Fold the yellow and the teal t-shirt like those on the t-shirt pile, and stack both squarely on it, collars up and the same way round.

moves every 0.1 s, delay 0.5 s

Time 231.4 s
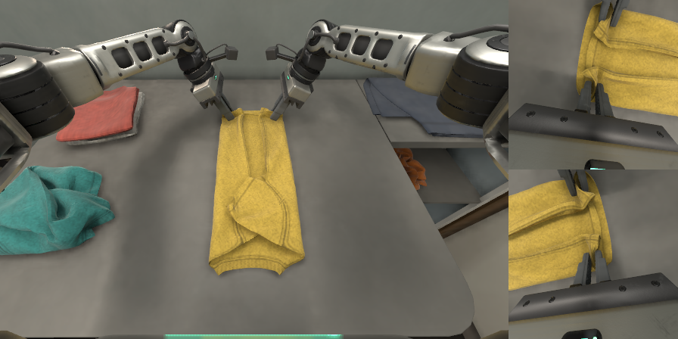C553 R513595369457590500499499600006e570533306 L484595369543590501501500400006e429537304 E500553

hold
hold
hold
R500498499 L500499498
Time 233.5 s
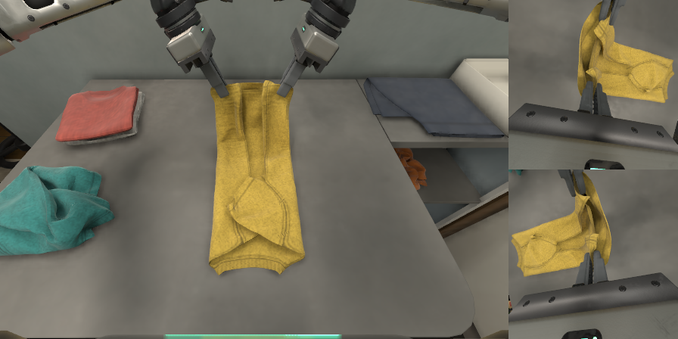C553 R514561345458590494499506600004e590512297 L485562344542591494501493400004e410521297 E500553

R501501463498500500500 L501501463
R501501463498500500500 L501501463498500500500
R501502463498500500500 L500502463498500500500
R501504464497500500500e511497489 L500504463498500500500
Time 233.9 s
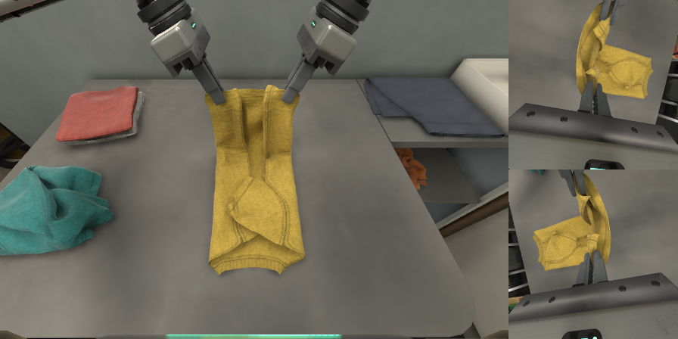C553 R515557329458590491499509600004e598509292 L486557329542590492501491400004e403518292 E500553

R501509465 L501509464498501500500
R501514466498499500500 L501514466498501500500e492501493
R501518468498499500500 L501518468497500500500
R501521470498500500500 L501521470
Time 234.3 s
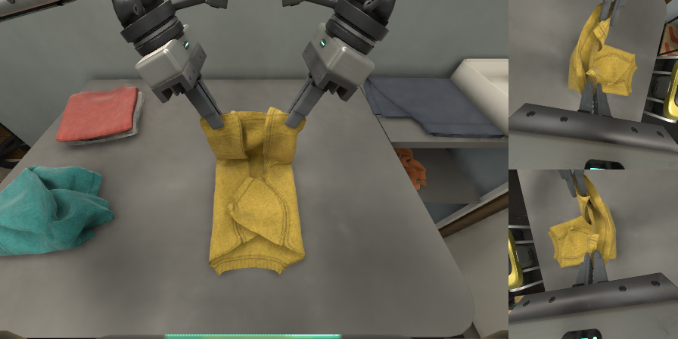C553 R515557313458590489499512599004e604508287 L486558312542590490501488401004e397519288 E500553

R501525472498500500500 L501525473498500500500
R500526474498500500500 L501526475498500500500
R500526479498500500500 L500526479498500500500
R501525484498500500500e501508502 L500525483498500500500
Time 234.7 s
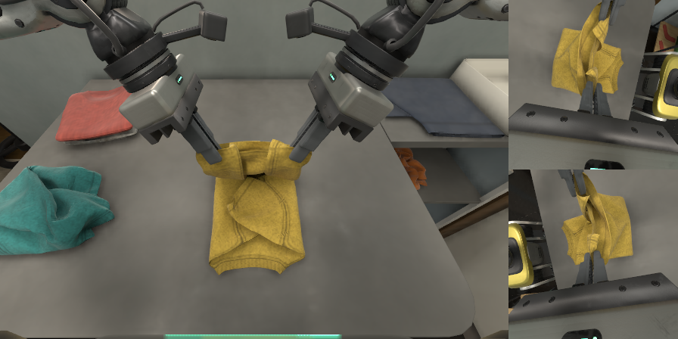C553 R516562297458590486498514599004e608509284 L487562297542590487501486401004e394519285 E500553

R501522489498500500500e499506503 L501521489
R501516493 L500516493499500500500
R500509496 L500509496
hold
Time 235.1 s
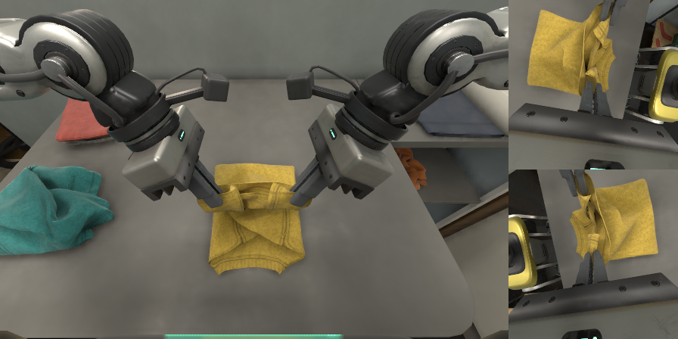C553 R516571286458589484499517599004e609512283 L487572286542590485501483401004e393523284 E500553

L500500500
hold
hold
hold
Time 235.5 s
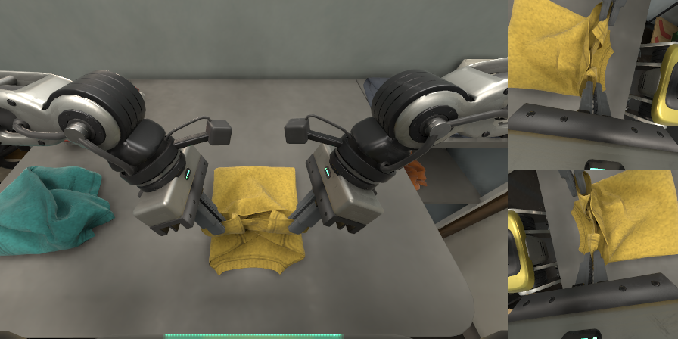C553 R516581281458589482498519598004e609515284 L487581281542589483501481402004e392528284 E500553

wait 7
R500503499499500500500 L500503499
R500506498 L500506498499501500500
R501509496 L500509496
R501512494499500500500 L500512495499500500500
R500514494 L501513494
R500513494499500500516 L501513495499500499516
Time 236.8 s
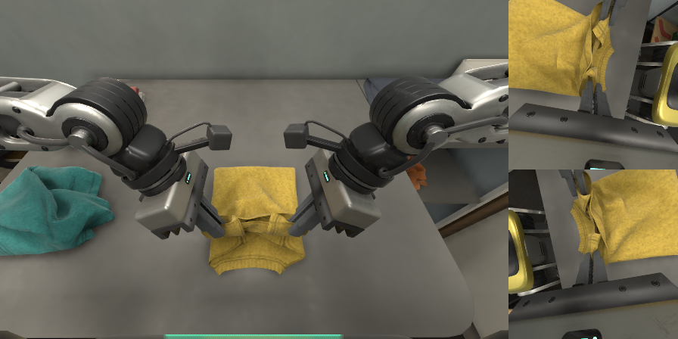C553 R516582281458589482499519598004e609516285 L487582280542589483501481402004e392529284 E500553

R501510495 L500510495
R500507497500500500517 L500506497500500500520
R500504496 L500503496
R500501494499500500500 L500502494499500500500
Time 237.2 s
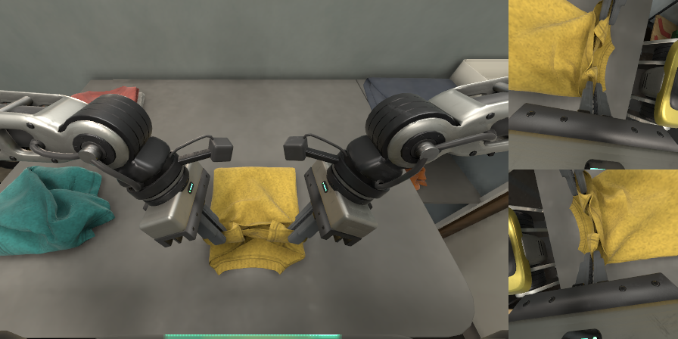C553 R517587279458589481498520598004e609519285 L487587278542589482501480402004e393531284 E500553

R500499492496501500500 L499500492497500500500
R501499489494500500500 L499499489494500500500
R501499487493500500500 L499498487493500500500
R501497486493500500500 L499497487493500500500
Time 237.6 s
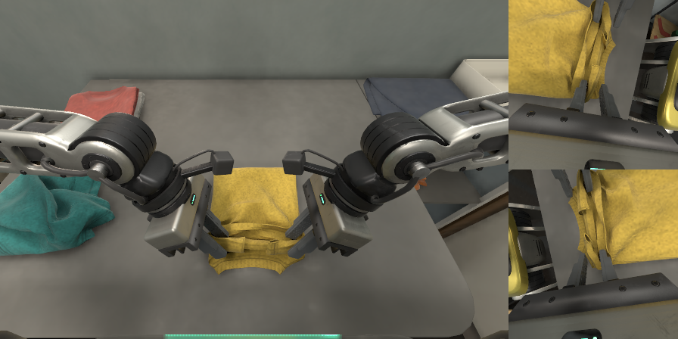C553 R517590277458589481498521598024e609520286 L488590276542589481500479402024e393533284 E500553

R502494489495500500500 L498494489495500500500
R503491493 L497491492
R504488496 L497489496499500500500e498491498
R503488498e503491495 L497488498
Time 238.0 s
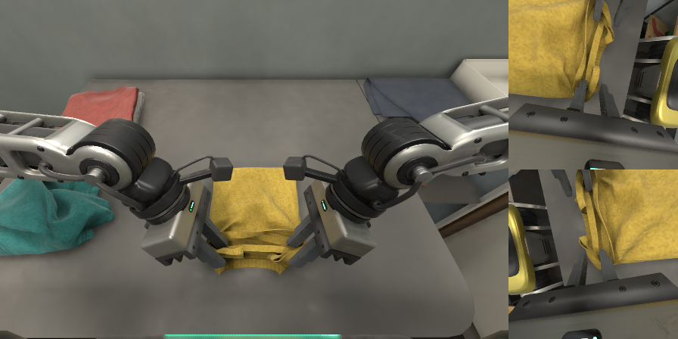C553 R517590273458587475499527596024e609521286 L487590273543587476501473404024e392534284 E500553

R502489500499500500500 L497488499
R502489501 L497488500
R503485503500500500500 L497486503
R504482507500500500504 L497482508500500500504
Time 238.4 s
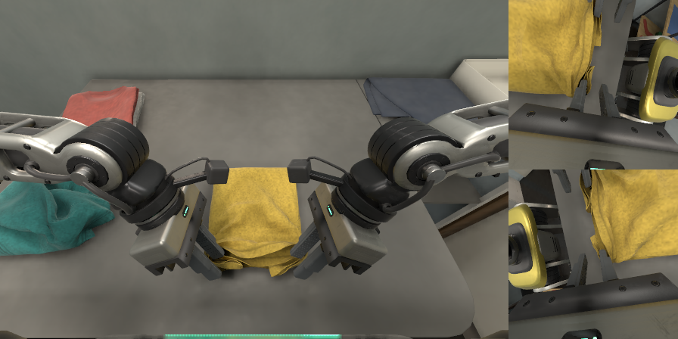C553 R518586268458586470499532595024e611521283 L486586268543586471501467406024e391533282 E500553

R503480513 L497480513
R503481519501500500506 L497481519501500500505
R502486526503500500500 L498486527503500500500
R501492533505500500505 L499492533505500500505
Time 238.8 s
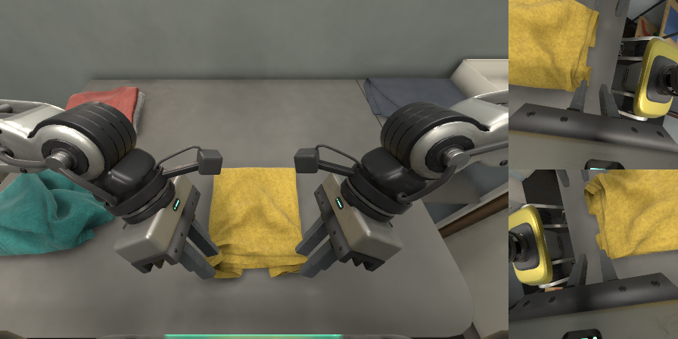C553 R519581269458585470499533594024e613518281 L485581268543585470501467406024e389529281 E500553

R500497537508500500500e495494504 L500497536508500500500
R499500538510500500504 L501500538510500500504
R499500538510500500500 L501500538510500500500
R499501537510500500504 L501500538510500500504e505495505
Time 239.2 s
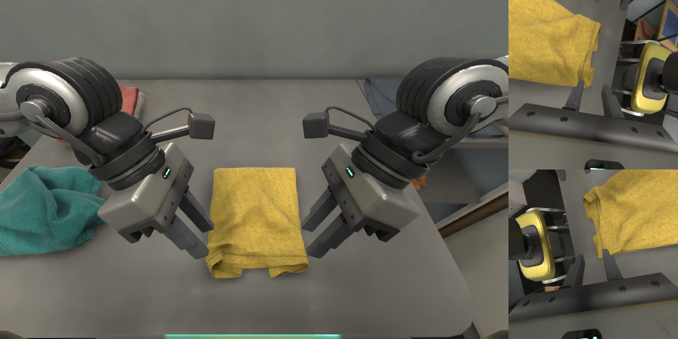C553 R521573275458586471499532595033e614515279 L484573275543586472501468405033e389526280 E500553

R499501537509500500500 L501501538509500500500
R498500537508500500500 L501500537508500500500
R498500535507500500500 L501500534507500500500
R498500531507500500504e492497507 L501500530506500500504
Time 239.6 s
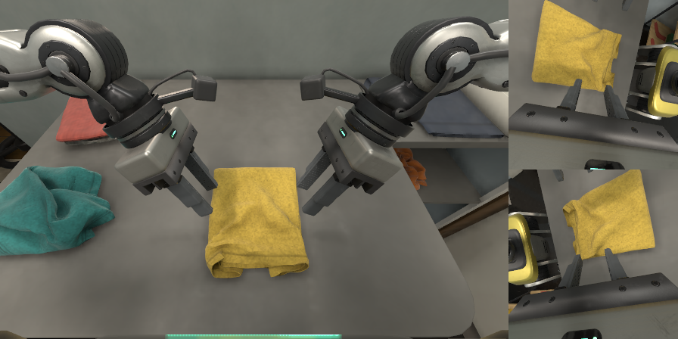C553 R520572294458589483499519598042e612513281 L484572293543589484501482402042e391525282 E500553

R498500524505500500500 L501500524505500500500
R498500518504500500500 L501500518504500500500
R499500509 L501500510
hold
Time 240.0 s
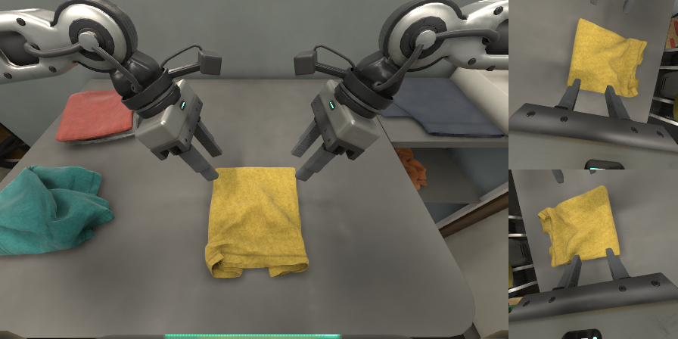C553 R520572310458590494499506600046e609514285 L484572309543590494500494400046e394524285 E500553

L500500500
R500500500
L500501500
R499504500 L501504500
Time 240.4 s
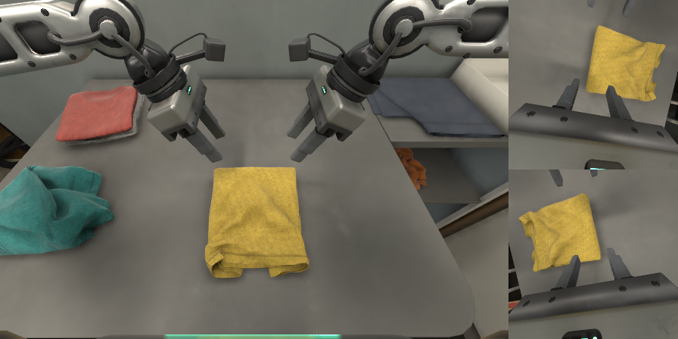C553 R519572318458591499498501600050e606513287 L484572317542591499500499400050e396524287 E500553

R498509499499500500500 L502508499499500501500
R497513499498501499500 L503513499498499501500
R496516500497501499500 L503517499498499500500
R495519499497500499500 L503520499497500500500
R495521499497500499500 L504521499497500501500
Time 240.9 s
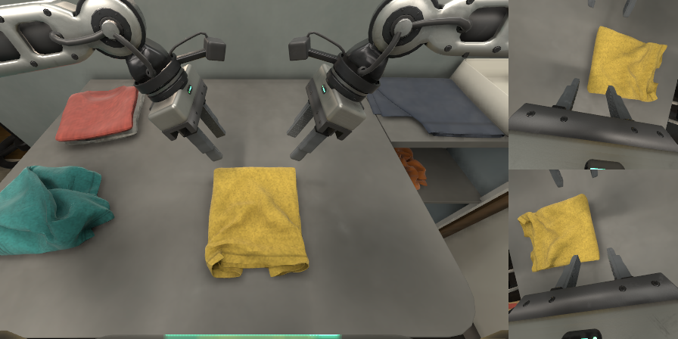C553 R519572318458591499499500600050e606513287 L485573317542591500500499400050e396525287 E500553

R496522499497500499500 L504522499497500501500
R497522500497500500500 L502521500497500501500e505505504
R498520500498500500500 L501520500
R499518500 L501517500
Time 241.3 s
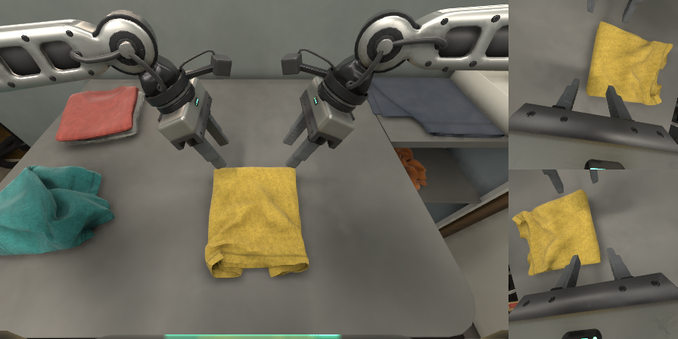C553 R517578317459591496499504600050e604515289 L486578317542591497501497400050e397527288 E500553

R500514500e498502502 L501514499
R500511500 L500511500
L500506500
hold
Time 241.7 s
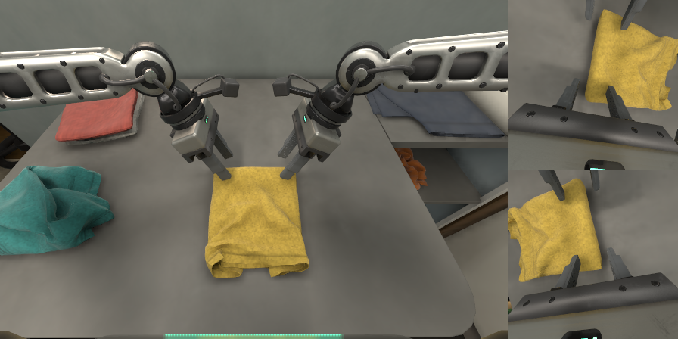C553 R515588317459591492499509600050e601520292 L487589317540591493501492400050e400531291 E500553

R500500500
hold
hold
hold
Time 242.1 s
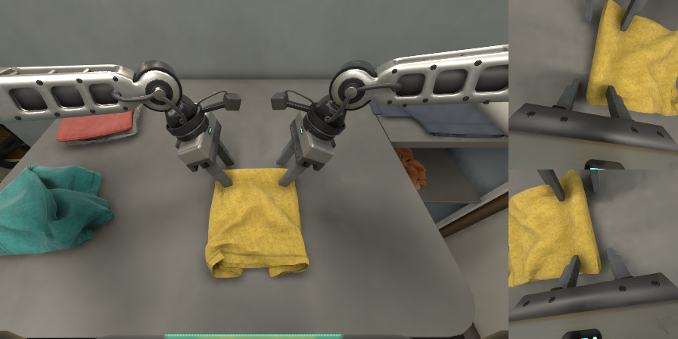C553 R515594317460591492499509600050e600522293 L487594317540591493501492400050e400533291 E500553

hold
R500501500 L501501500
L501502500
R499501500
R499501499500500500495 L500501500500500500495
L500501499
R500501498500500500491 L500501498500500500491
R500501498 L500501498
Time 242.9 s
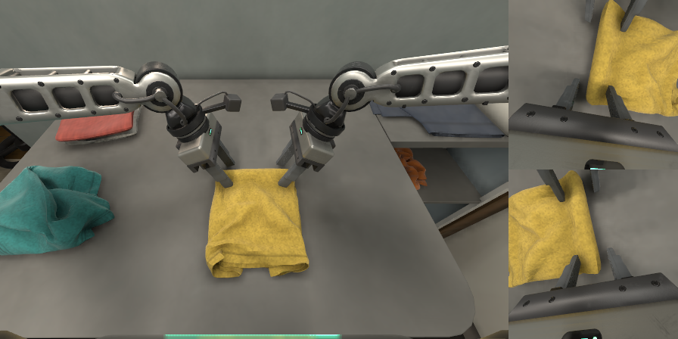C553 R515594317460591492499509600050e600522293 L487594317540591493501492400050e400533291 E500553

R500501498500500500495 L501502498500500500495
R500501498 L501502498
R500501498500500500495 L500501498500500500495
R500502498 L500502497
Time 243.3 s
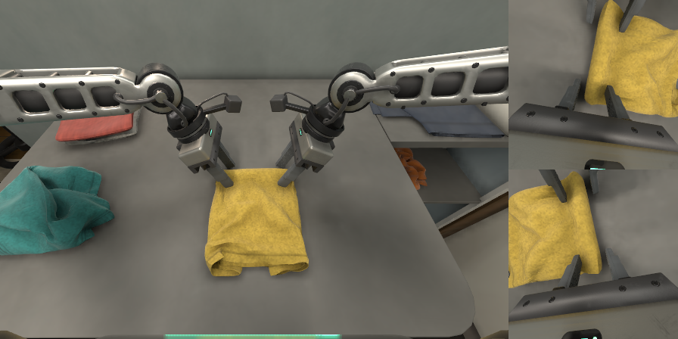C553 R515594317460591492499509600040e600522293 L487594316540591493501492400040e400533291 E500553

R500502498500500500495 L500502498500500500495
R500501498 L500502498
R500501498500500500495 L500502498500500500494
R500502497 L500502497
